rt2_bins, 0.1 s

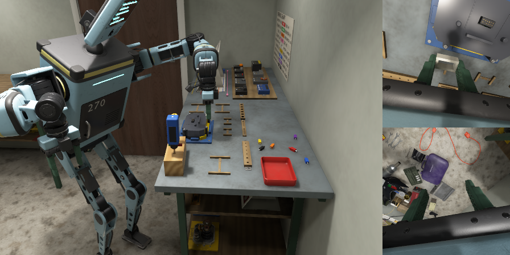R 352 -376 144, 0 0 -100, 17 99 0, 70. L 510 239 120, 1 0 -100, -51 86 0, 37. Base. Camera 1135 -778 650, -52 73 -44, 83 56 -4

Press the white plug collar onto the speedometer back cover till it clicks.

0 128 128 128 128 128 128 93 111 130 126 128 127 126 255 128 128 128
